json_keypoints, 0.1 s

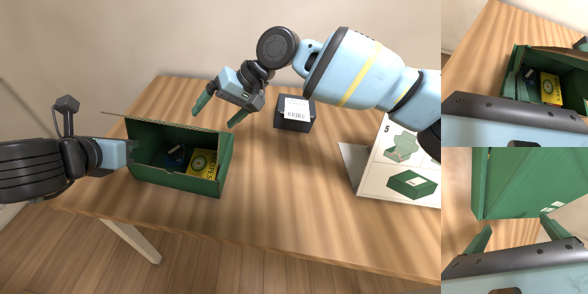R 578 19 996, 4 60 -80, -26 78 57, 102. L 500 212 978, 78 -17 -60, -17 -98 7, 2. Base. Head 1 47. Camera 198 0 1299, 68 1 -74, 1 -100 0
{"right": {"points": [574.0, -52.7, 1092.4, 594.2, -28.7, 961.5, 562.4, 66.4, 1030.8]}, "left": {"points": [406.4, 232.7, 1050.4, 498.1, 201.0, 979.0, 501.7, 222.4, 977.5]}, "base": [0.0, 0.0, 0.000], "head": [0.010, 0.828]}

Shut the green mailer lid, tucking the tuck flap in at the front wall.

{"right": {"points": [592.2, -7.3, 1080.8, 611.8, 24.5, 951.5, 569.1, 112.6, 1024.1]}, "left": {"points": [406.7, 232.8, 1049.7, 498.7, 202.0, 978.4, 502.0, 222.0, 976.9]}, "base": [0.2, -0.2, 0.000], "head": [0.012, 0.829]}
